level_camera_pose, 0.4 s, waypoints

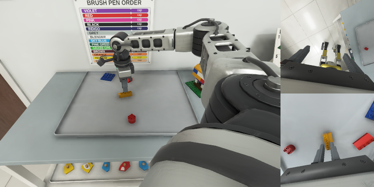R -72 391 498, 0 100 0, -27 0 96, 19. L -360 59 -6, 0 100 0, 60 0 80, 110. Base. Head -53 41. Camera 446, 0 65 76, 100 0 0
R482598374500600500473500596019 L410515248500600500560500580110 B500500500 E500500

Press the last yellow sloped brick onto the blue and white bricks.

R482602374
